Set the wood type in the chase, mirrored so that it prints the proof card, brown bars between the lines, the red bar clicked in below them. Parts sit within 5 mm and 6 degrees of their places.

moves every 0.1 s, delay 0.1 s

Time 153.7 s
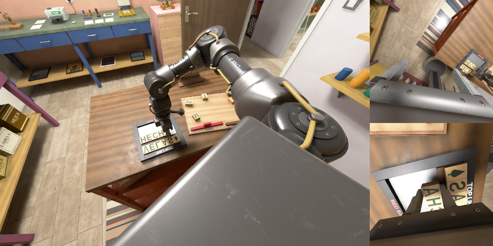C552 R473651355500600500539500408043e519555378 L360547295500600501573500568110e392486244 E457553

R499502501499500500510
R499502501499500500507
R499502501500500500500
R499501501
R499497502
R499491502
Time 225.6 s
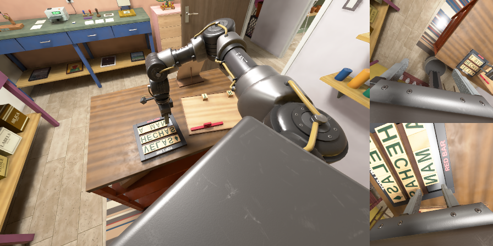C552 R475641371500600501471499596050e530549380 L360547295500600501573500568110e393486244 E457553

R550502517500518499500
R551502516499518499500e558494498
R551502516499518500500
R550501516500518500500
R551502516500518499500
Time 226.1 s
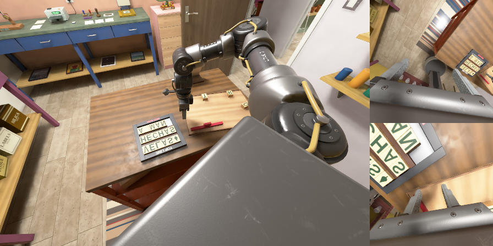C552 R501641378500600500502500600050e557549378 L360547295500600501573500568110e393486244 E457553

R551502517500518499500
R552502517500518500500
R551502517500518500500
R552502516500518500500
R551501516500518499500
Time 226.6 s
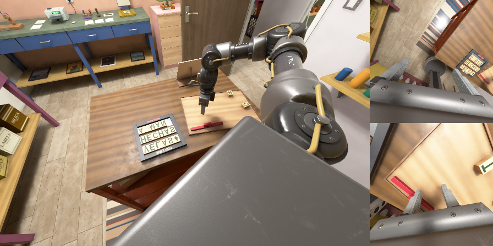C552 R531641387500600500537500593050e581551370 L360547295500600501573500568110e392486244 E457553

R552502517500519499500
R550502517500518500500
R551504516500518500500
R551505516500518499500
R551505516500518499500
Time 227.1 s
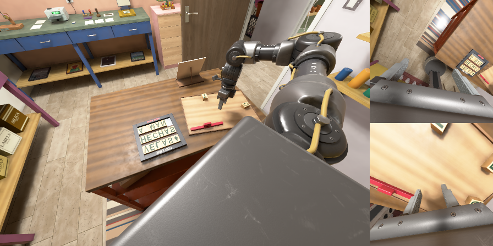C552 R559642395500600500566500575050e598553359 L360547295500600501573500568110e392486244 E457553

R552506517500518500500
R550506516500518500500
R549506516500517499500
R542506514500515499500
R534505511500512499500
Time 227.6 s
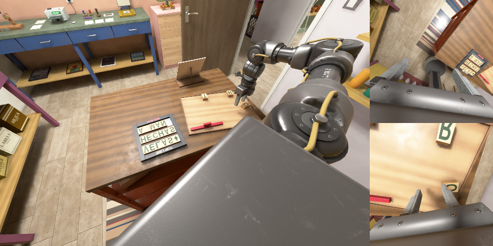C552 R582644402500600499584500554050e604554354 L360547295500600501573500568110e392486244 E457553

R522504508501508500500
R512503505501504500500
R505502502500502499500
hold
R499501502
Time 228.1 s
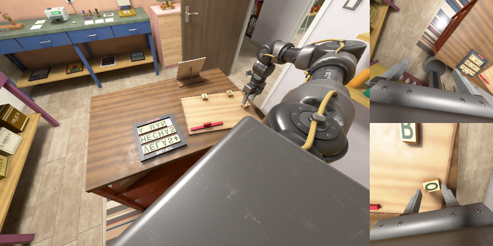C552 R591645404500600500590500544050e605554353 L360547295500600501573500568110e392486244 E457553

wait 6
R500501501
hold
hold
hold
R500505501
R500508501
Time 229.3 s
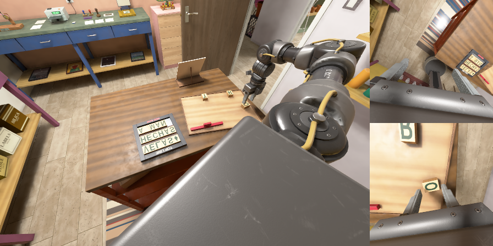C552 R591644404500600500590500544050e605554353 L360547295500600501573500568110e392486244 E457553

R500514501
R499517501
R499516501
R499511501500500501487
hold
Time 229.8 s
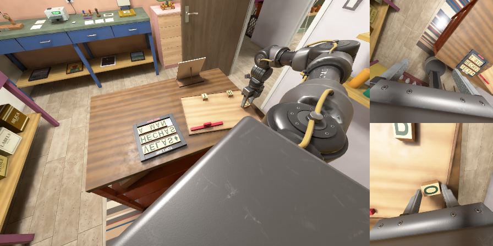C552 R592651404500600500590500544050e603555354 L360547295500600501573500568110e392486244 E457553

hold
hold
hold
hold
R499500501500500499491
R499497501
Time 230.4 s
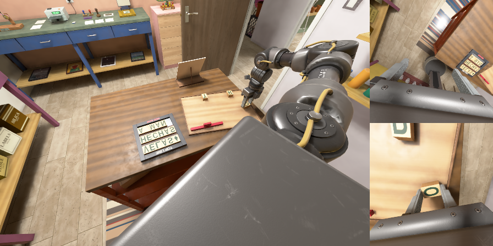C552 R592651404500600500590500544043e604555354 L360547295500600501573500568110e392486244 E457553

R499492501500500500500
R499481501
R498473500
R491473499500503500500
R482479496500507500500
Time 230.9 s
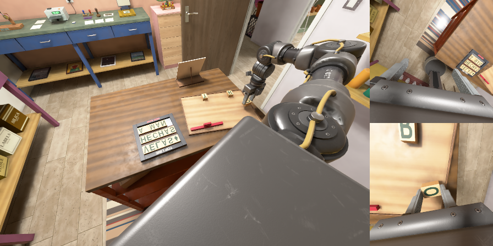C552 R591642404500600500590500544043e606554352 L360547295500600501573500568110e392486244 E457553

R469489493499513500500
R458497490499517500500
R449501488499520500500
R445501487500521500500
R443501485500523500500
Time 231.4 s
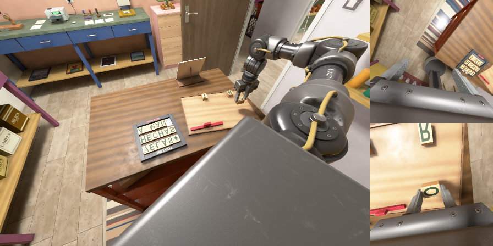C552 R572638399500600500598500518043e602553355 L360547295500600501573500568110e392486244 E457553

R443501485500523500500
R443502486499523500500
R444502486499523501500e480496515 Le499491486
R444502486500523501500
R443501486500523500500
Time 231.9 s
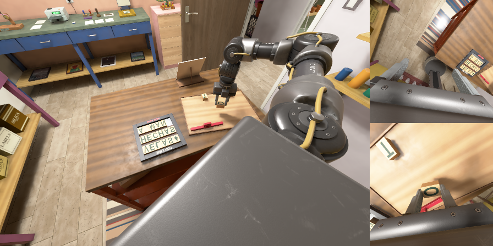C552 R542638391500600500597500477043e588552366 L360547295500600501573500568110e393486244 E457553

R444502485499522500500e468492517 Le499491486
R443502485500523500500e464486517
R443502486500523500500e460489515
R443504486500523500500e460494514
R444507486499523500500e458500511
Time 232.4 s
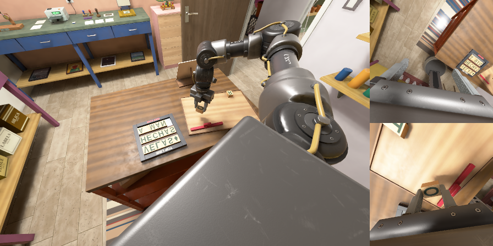C552 R510638382501600500578500437043e563549377 L360547295500600501573500568110e392486243 E457553

R444509486500523501500e457502508
R444511485500523501500e456503506
R445510487500522500500
R452510488500519500500
R461508490500515500500e469499499
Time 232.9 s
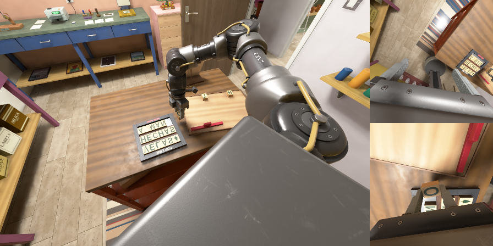C552 R484642375500600500550500414043e535552380 L360547295500600501573500568110e392486243 E457553

R475505494500510501500e483493498
R486503498500506501500e493490499
R494503500
R498502501
hold
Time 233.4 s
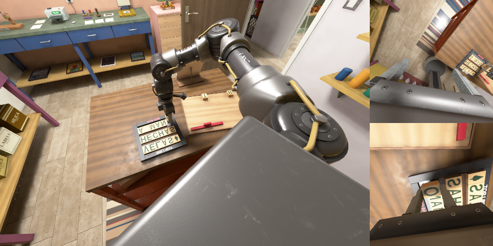C552 R475644372499600500538500408043e527550379 L360547295500600501573500568110e392486244 E457553

hold
hold
hold
hold
R498503502
R498505502
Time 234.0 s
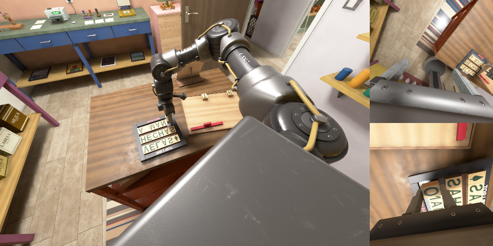C552 R475644373499600500538501408043e528550379 L360547295500600501573500568110e392486244 E457553

R498508501
R498509501
R497508500
R496506500
R497507500
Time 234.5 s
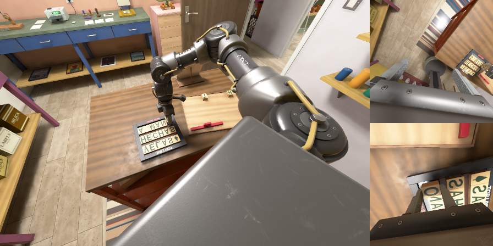C552 R474647372499600500538501408043e526552379 L360547295500600501573500568110e393486244 E457553

R498509501
R499510500
R500510499
R500509499
R499507499
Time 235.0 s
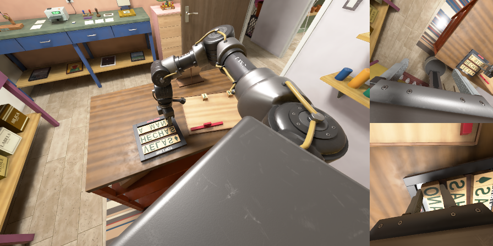C552 R474651371499600500538500408043e526555379 L360547295500600501573500568110e392486244 E457553

hold
R499503500
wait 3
R499502501499500499510
R499502501499500499507
hold
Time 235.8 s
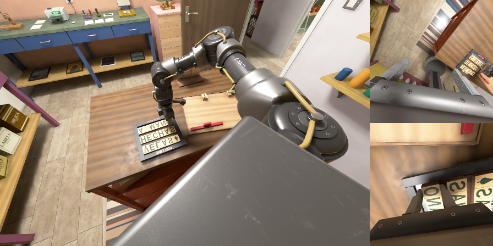C552 R474651371500600500538500408043e525555379 L360547295500600501573500568110e392486244 E457553

R499501502
R499497502
R499491502
R501483501
R505477501
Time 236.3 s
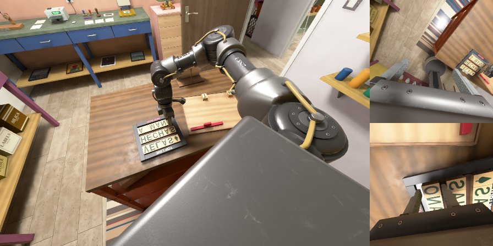C552 R475647372500600500538500408050e526553379 L360547295500600501573500568110e393486243 E457553

R514480500500501500500
R524489499500502500470
R536496499500503500500
R545500499500503500500e552493500
R550502498499504500500
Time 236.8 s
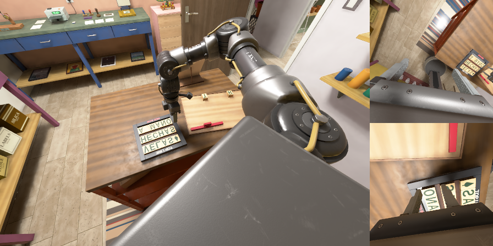C552 R487641371500600500535501406035e542549380 L360547295500600501573500568110e393486244 E457553

R552502497499504499500
R553503497500504499500
R552503498500504500500
R552504498499504500500
R550506498499504499500
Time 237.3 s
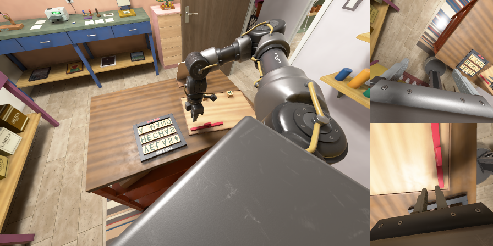C552 R517641369499600500528500404020e570550374 L360547295500600501573500568110e392486243 E457553

R544508498500504499500
R535509498
R522507499500502500500
R511505500
R503502501
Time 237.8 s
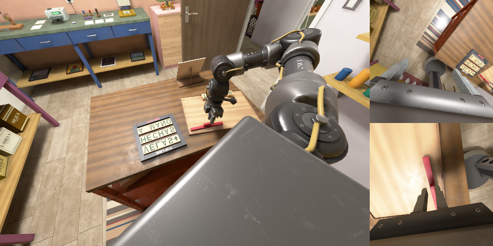C552 R533644367499600500523500403020e586553367 L360547295500600501573500568110e392486244 E457553

hold
hold
hold
hold
R495502500
R490503499
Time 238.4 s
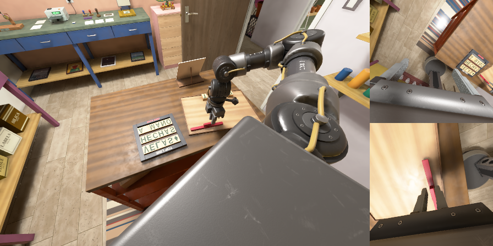C552 R533644367500600500523500403020e586553367 L360547295500600501573500568110e392486244 E457553

R486506498
R486510498
R491513499
R496513501500499500481
R499509501
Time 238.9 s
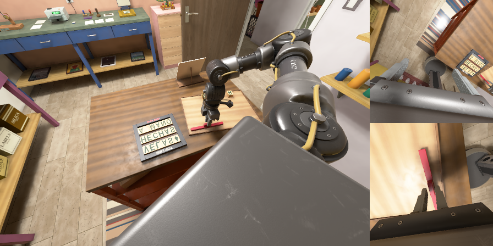C552 R528649366500600500524500403020e580554370 L360548295500600501573500568110e392486243 E457553

R500504501500500500500
hold
hold
R499501501
R499500501
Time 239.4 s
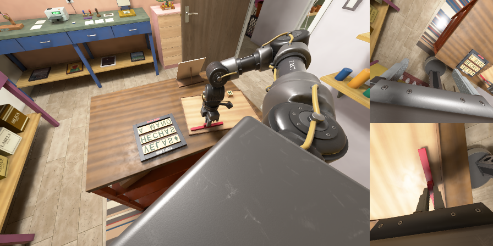C552 R528649366500600500524500403012e580555370 L360547295500600501573500568110e392486243 E457553

R499497501
R500492501
R499481501e512488494 Le500491486
R498472501
R494470501
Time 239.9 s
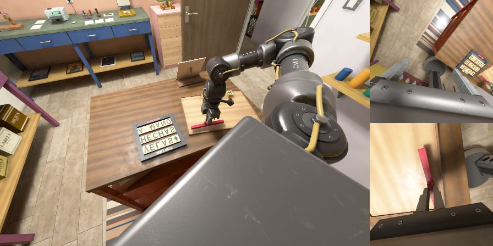C552 R528641366499600500524501403012e581551370 L360547295500600501573500568110e393486243 E457553

R488474502499499499500
R476484503e485483507
R464494504500498499500e471484511 Le498492485
R454499505500497500500e461487513
R449502505500497500500e456492512
